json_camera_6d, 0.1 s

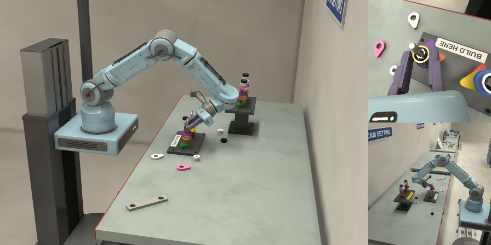R 16 6 1809, -82 57 -7, -33 -36 87, 25. Base. Camera 783, 2 -93 -37
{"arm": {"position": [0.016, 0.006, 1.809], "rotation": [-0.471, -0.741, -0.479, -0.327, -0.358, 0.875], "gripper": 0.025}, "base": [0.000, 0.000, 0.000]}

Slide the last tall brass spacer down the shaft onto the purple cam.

{"arm": {"position": [0.016, 0.011, 1.811], "rotation": [-0.472, -0.740, -0.479, -0.328, -0.357, 0.875], "gripper": 0.016}, "base": [0.000, 0.000, 0.000]}
